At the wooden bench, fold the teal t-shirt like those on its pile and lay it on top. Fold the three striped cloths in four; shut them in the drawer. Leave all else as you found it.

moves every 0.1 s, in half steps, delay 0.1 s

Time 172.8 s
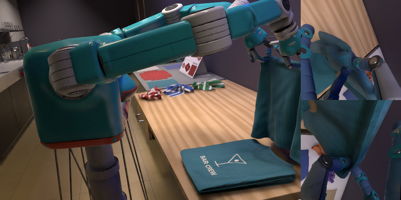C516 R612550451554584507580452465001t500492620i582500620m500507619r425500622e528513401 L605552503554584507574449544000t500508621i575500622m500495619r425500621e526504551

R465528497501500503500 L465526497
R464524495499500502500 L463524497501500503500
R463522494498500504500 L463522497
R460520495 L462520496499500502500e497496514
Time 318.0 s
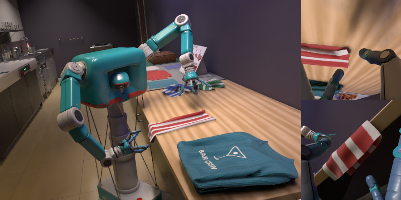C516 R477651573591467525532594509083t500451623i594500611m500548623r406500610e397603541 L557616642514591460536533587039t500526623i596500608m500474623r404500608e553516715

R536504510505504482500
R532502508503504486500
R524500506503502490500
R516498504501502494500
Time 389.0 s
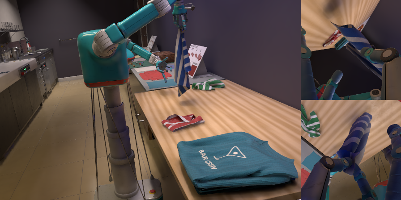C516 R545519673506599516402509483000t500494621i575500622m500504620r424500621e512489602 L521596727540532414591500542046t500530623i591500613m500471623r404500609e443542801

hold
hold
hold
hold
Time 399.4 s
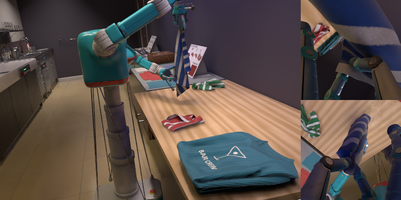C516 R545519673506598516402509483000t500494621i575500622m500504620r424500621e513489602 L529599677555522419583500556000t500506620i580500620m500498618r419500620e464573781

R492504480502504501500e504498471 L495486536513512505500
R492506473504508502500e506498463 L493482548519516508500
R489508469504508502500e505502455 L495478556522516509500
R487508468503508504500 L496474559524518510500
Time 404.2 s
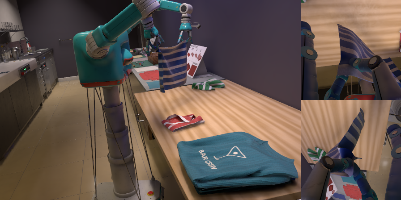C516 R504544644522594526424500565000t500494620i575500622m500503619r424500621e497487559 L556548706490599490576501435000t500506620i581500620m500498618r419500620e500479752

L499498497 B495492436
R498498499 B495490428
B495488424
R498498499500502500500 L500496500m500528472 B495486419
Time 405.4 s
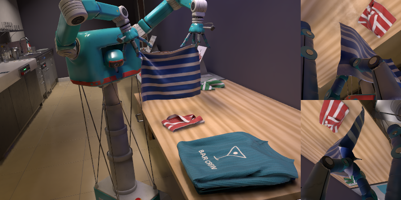C516 R479544608533594507480500598000t500494620i575500622m500503619r424500621e422487545 L558548624487599498520501402000t500506620i581500620m500498619r419500620e542479696

R499498502 B495465416
B495462421
B495459426
B494456431
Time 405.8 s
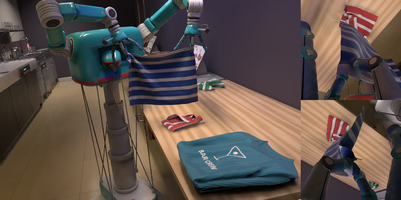C516 R465544599534594498505500600000t500494620i575500622m500503619r424500621e395487551 L547548595486599501495501400000t500506620i581500620m500498619r419500620e549479669

B494454437
B494451438
B495449443
B495447456
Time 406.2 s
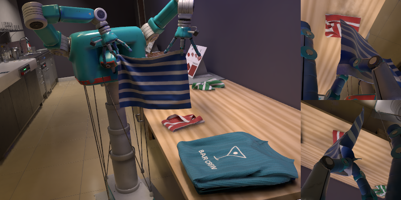C516 R453543593533594491526500597000t500494620i575500622m500502619r424500621e374487561 L532548573487599504475500403000t500506620i581500620m500498619r418500620e549479644

B495445468
L505496507 B494443468
B494442467
L496496503 B494441470
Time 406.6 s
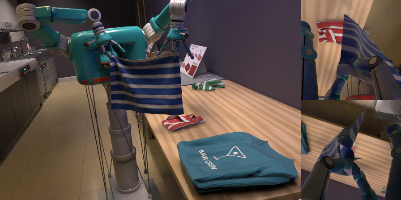C516 R447544591532594488535500594000t500494620i575500622m500502619r424500621e364487568 L524548562487599505465500406000t500506620i581500620m500498619r418500620e547479630

B495440479
B495439490
B494438498
B488438496
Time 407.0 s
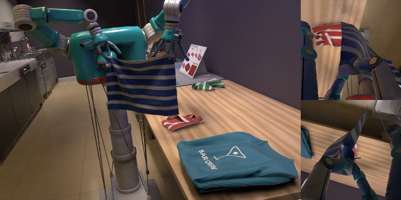C516 R445544589531594487539500592000t500494620i575500622m500502619r424500621e358487572 L520548558488599506462501408000t500506620i581500620m500498619r418500620e546479623

B477441478
B466442476
B456443476
B447444476
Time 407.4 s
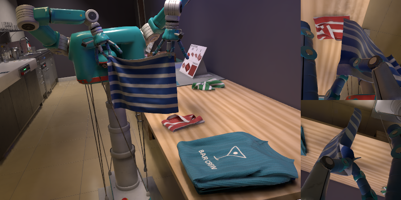C516 R443544600532594488537500593000t500494620i575500622m500502619r424500621e359487578 L519548571487599506463501407000t500506620i581500620m500498619r418500619e544479635

B440445476
B436446475
B434447475
B436449475
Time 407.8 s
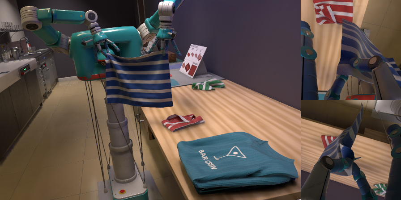C516 R437544625532594487537500593000t500494620i575500622m500502619r424500621e353487602 L513548595487599505463501407000t500506620i581500620m500498619r418500619e539479659

B440450475
B447450475
B457451475
B468451475
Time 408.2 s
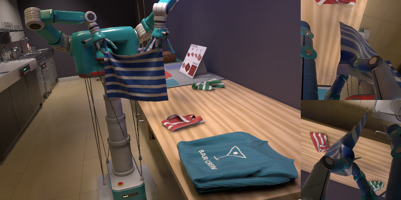C516 R432543646532594487537500593000t500494620i575500622m500502619r424500621e347487625 L508547616488599505463500407000t500506620i581500620m500498619r418500619e533479682

B480451475
R502498496 B492451478
R502498496500498500500 L502500496 B500451487
B505451517
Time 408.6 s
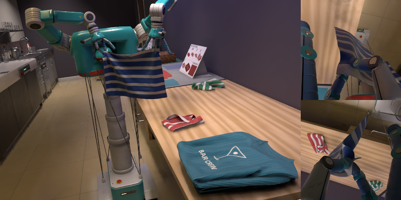C516 R427543653531594486541500591000t500494620i575500622m500502619r424500621e343487635 L502547620487599506459500409000t500506620i582500620m500498619r418500619e530479687

R501500498 L503498499 B509451554
L511496510 B511452574
R505496507 L506496510499498502500 B512454584
B514457592
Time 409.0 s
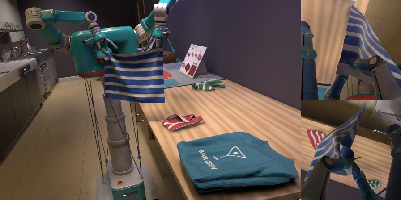C516 R433543650532594489533500595000t500494620i575500622m500502619r424500621e347487628 L511548623487599505467500406000t500506620i582500620m500498619r417500619e532479688

L499498497 B516459601
L504500500 B517461606
L503498504 B516464604
R498496504 B515468601
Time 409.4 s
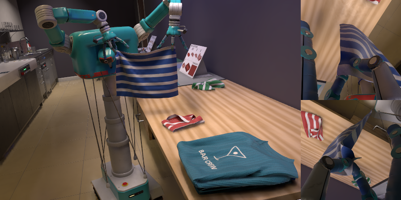C516 R449544648534594496512500599000t500494620i575500622m500502619r424500621e369487609 L530548638486599502488500401000t500506620i582500620m500498619r417500619e537479706

B513471597
R502498501 B511474591
B509477581
B508479569
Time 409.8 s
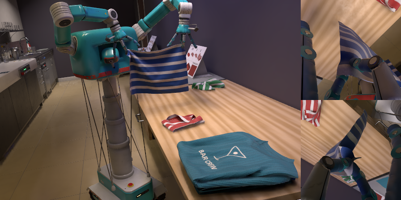C516 R464544649534594503492500600000t500494620i575500622m500502619r424500621e394487595 L545548656486599499508500400000t500506620i582500619m500498619r417500619e538479725

B505482553
R498498499 L499498497 B502483539
hold
L496496500
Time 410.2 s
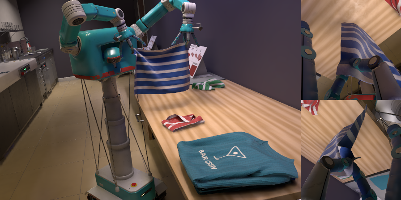C516 R471544653533594507480500598000t500494620i575500622m500502619r424500621e410487590 L551548669486599497520500402000t500506620i582500619m500498619r417500619e536479738

hold
L497496501
hold
hold
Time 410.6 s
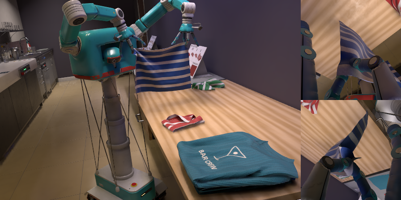C516 R471543653534594507480500598000t500494620i575500622m500502619r424500621e411487590 L550548670486599497521500402000t500506620i582500619m500498619r417500619e535479739

hold
hold
B500500500
hold
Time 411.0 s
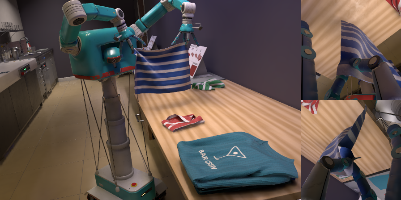C516 R471543653534594507480500598000t500494620i575500622m500502619r424500621e411487590 L551548670486599497521500402000t500506620i582500619m500498619r417500619e535479739

hold
hold
hold
hold
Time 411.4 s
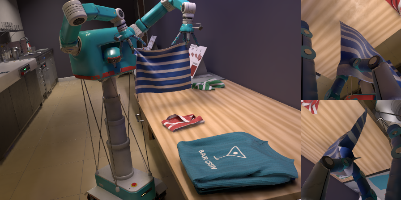C516 R471544653533594507480500598000t500494620i575500622m500502619r424500621e411487590 L551548669486599497521500402000t500506620i583500619m500498619r417500619e535479739

hold
hold
hold
hold
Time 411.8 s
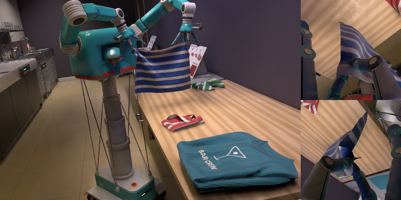C516 R471544653533594507480500598000t500494620i575500622m500502619r424500621e411487590 L551548670486599497521500402000t500506620i583500619m500498619r417500619e535479739

hold
hold
hold
hold
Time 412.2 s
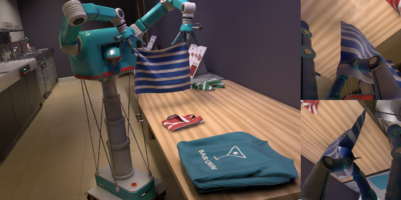C516 R471544653533594507480500598000t500494620i575500622m500502619r424500621e411487590 L551548670486599497521500402000t500506620i583500619m500498619r417500619e535479739

hold
hold
hold
hold
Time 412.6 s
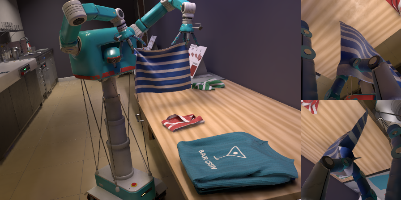C516 R471544653533594507480500598000t500494620i575500622m500502619r424500621e411487590 L551548670486599497521500402000t500506620i583500619m500498619r417500619e535479739

hold
hold
hold
hold
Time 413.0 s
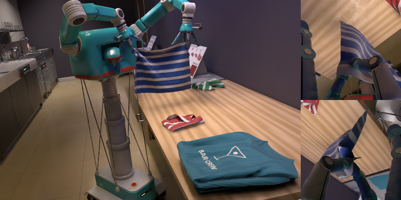C516 R471544653533594507480500598000t500494620i575500622m500502619r424500621e411487590 L551548670486599497521500402000t500506620i583500619m500498619r417500619e535479739

hold
hold
hold
hold
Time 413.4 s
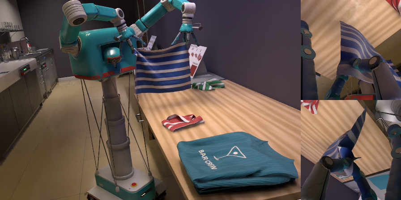C516 R471544653533594507480500598000t500494620i575500622m500502619r424500621e411487590 L551548670486599497521500402000t500506620i583500619m500498619r417500619e535479739

hold
hold
hold
hold
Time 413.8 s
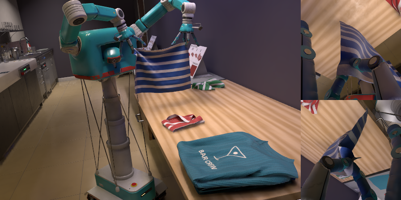C516 R471544653533594507480500598000t500494620i575500622m500502619r424500621e411487590 L551548670486599497521500402000t500506620i583500619m500498619r417500619e535479739

hold
hold
hold
hold
hold
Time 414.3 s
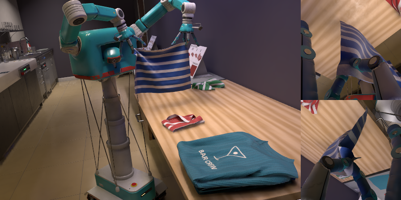C516 R471544653533594507480500598000t500494620i575500622m500502619r424500621e411487590 L551548670486599497521500402000t500506620i583500619m500498619r417500619e535479739

hold
hold
hold
R498504504495500504500 L499504502496500498500
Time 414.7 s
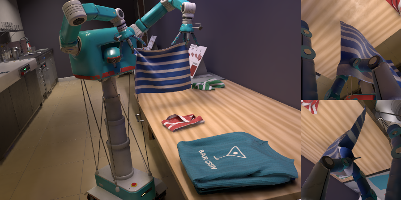C516 R471544653533594507480500598000t500494620i575500622m500502619r424500621e411487590 L551548670486599497521500402000t500506620i583500619m500498619r417500619e535479739

R497512505491502509500 L500510504495500497500
R498520508487502516500 L502518505490500497500t500479483
R500524509485502519500 L502524505487500495500
R500528509483504520500 L501526507487500495500
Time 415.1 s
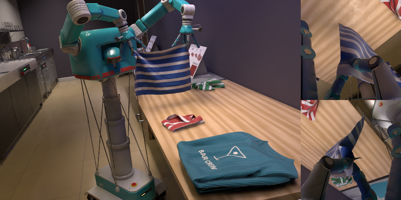C516 R471547654525597500480506598000t500494620i575500622m500502619r424500621e416486593 L551551670488599492520495402000t500506620i583500619m500498619r417500619e536480741

R498530508480504521500 L501528507487500495500
R498532508479504523500 L502528505485500494500
R499532511481504524500 L503528506485500494500
R499530511481502524500 L503528506485500494500
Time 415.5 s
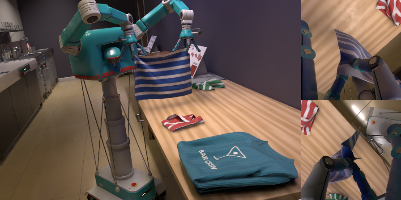C516 R470555655508598484482517597000t500494620i575500622m500502619r424500621e426486601 L552558671492598482520483403000t500506620i583500619m500498619r417500619e538481747

R500530509482502522500 L502526505485500494500
R498530508483504520500 L502524505487500495500
R498526508483504518500 L502522505488500496500
R499518506488502514500e525506534 L500518504491500495500
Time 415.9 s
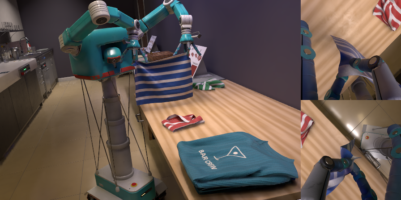C516 R470562656492595471481527594000t500494620i575500622m500502619r424500621e436489611 L553564671496596472519473406000t500506620i583500619m500498619r417500619e539484752

R500512504493500510500 L498510504495500497500
L499502502496500498500
hold
R497498501
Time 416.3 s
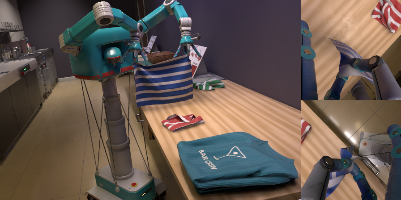C516 R470565657486593467479530593000t500494620i575500622m500502619r424500621e440490616 L553566672497595468518469407000t500506620i583500619m500498619r417500619e540485754

hold
hold
hold
hold
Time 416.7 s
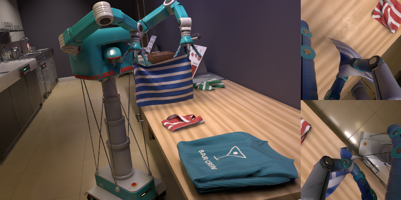C516 R470565657486593467479530593000t500494620i575500622m500502619r424500621e440490616 L553566672497595468518469407000t500506620i583500619m500498619r417500619e540485754

hold
hold
hold
hold
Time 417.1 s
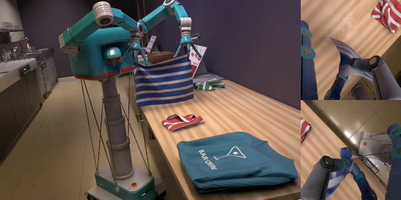C516 R470565657486593467479530593000t500494620i575500622m500502619r424500621e440490616 L553566672498595468518469407000t500506620i583500619m500498619r417500619e540485754

hold
hold
hold
hold
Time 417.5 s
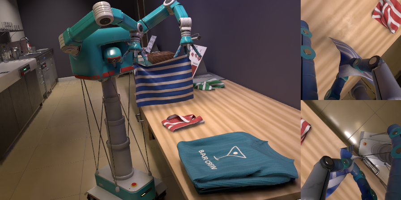C516 R470565657486593467479530593000t500494620i575500622m500502619r424500621e440490616 L553566672498595468518469407000t500506620i583500619m500498619r417500619e540485754

hold
hold
hold
hold
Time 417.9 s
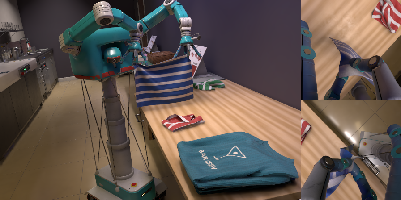C516 R470565657486593467479530593000t500494620i575500622m500502619r424500621e440490616 L553566672498595468518469407000t500506620i583500619m500498619r417500619e540485754

hold
hold
hold
hold
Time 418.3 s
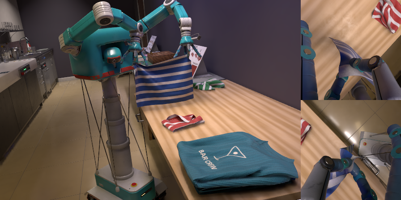C516 R470565657486593467479530593000t500494620i575500622m500502619r424500621e440490616 L553566672498595468518469407000t500506620i583500619m500498619r417500619e540485754

hold
hold
hold
hold
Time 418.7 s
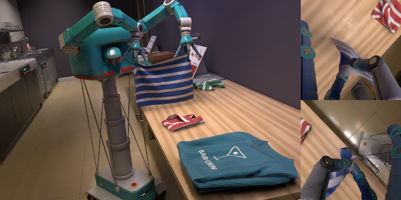C516 R470565657486593467479530593000t500494620i575500622m500502619r424500621e440490616 L553566672498595468518469407000t500506620i583500619m500498619r417500619e540485754

hold
hold
hold
hold
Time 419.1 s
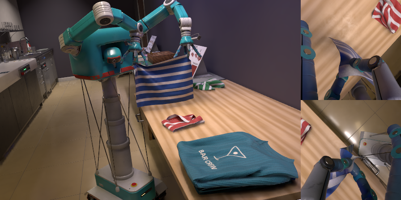C516 R470565657486593467479530593000t500494620i575500622m500502619r424500621e440490616 L553566672498595468518469407000t500506620i583500619m500498619r417500619e540485754

hold
hold
hold
hold
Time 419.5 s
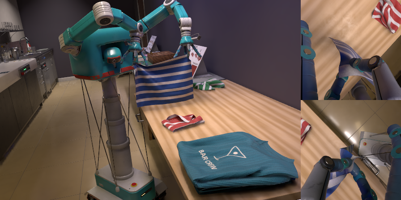C516 R470565657486593467479530593000t500494620i575500622m500502619r424500621e440490616 L553566672498595468518469407000t500506620i583500619m500498619r417500619e540485754

hold
hold
hold
hold
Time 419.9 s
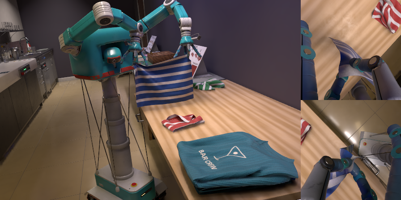C516 R470565657486593467479530593000t500494620i575500622m500502619r424500621e440490616 L553566672498595468518469407000t500506620i583500619m500498619r417500619e540485754

hold
hold
hold
hold
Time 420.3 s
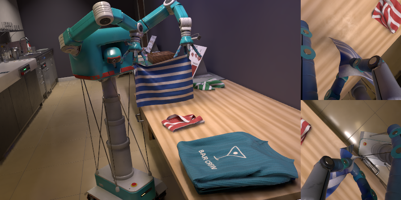C516 R470565657486593467479530593000t500494620i575500622m500502619r424500621e440490616 L553566672498595468518469407000t500506620i583500619m500498619r417500619e540485754

hold
R498502499500496496500 L498502499
R497508496502490492500 L499508497
R499516493503484490500 L502516492
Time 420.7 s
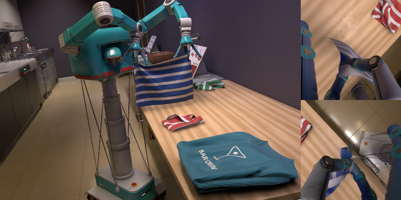C516 R470565656489594467478530593000t500494620i575500622m500502619r424500621e440490616 L553567671497595468518469407000t500506620i583500619m500498619r417500619e540485753

R500522487503478486500 L502520488
R500526482504476484500 L502524483
R500526478504476484500 L502526479
R502528474503480486500 L503528472
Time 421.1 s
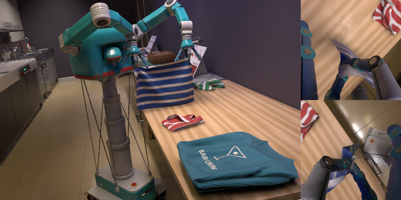C516 R471571653504595469466531589000t500494620i575500622m500502619r424500621e438492611 L554572668497595468518469407000t500506620i583500619m500498619r417500619e541487749

R503532468503488490500 L506530467
R504532462500494496500 L507532461
R505532455 L507532456
R505530455 L506530454
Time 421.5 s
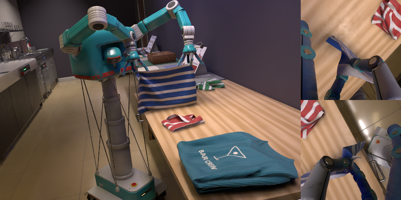C516 R472578645512595470460532586000t500494620i575500622m500502619r424500621e434496604 L555580660497595468518469407000t500506620i583500619m500498619r417500619e543492741

R506530454 L506528454
R506530454e485516476 L506528454
R506528454 L507528452
R506528454 L508528455498498499500
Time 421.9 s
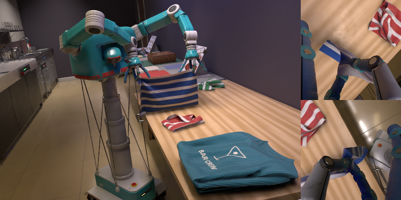C516 R474584636512595470461532586000t500494620i575500622m500502619r424500621e431500598 L557586651497595468518469407000t500506620i583500619m500498619r417500619e543499730

R506530454498500499500 L506528454496498498500
R506530454496500498500 L506528454494500499500
R506528454494500499500 L508528455494500499500
R505528455494500499500 L509528453495500497500
